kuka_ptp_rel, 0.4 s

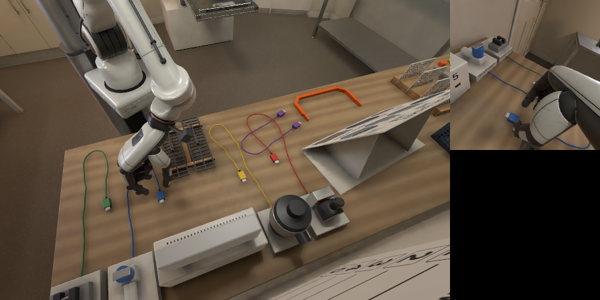R joints 5 19 115 -67 66 126, 560 -200 53, 23 -9 -97, -38 -93 0, 22, tips 21 36 176, 21 97 178, 9 62 106, -14 57 94, -30 56 85. Torso joints 506. Base. Camera 878 -240 604, -39 41 -82, 72 69 0

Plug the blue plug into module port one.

PTP_REL {A1 -0.15, A2 1.03, A3 -0.32, A4 -0.15, A5 -0.46, A6 0.89}
GRIP(22.4)
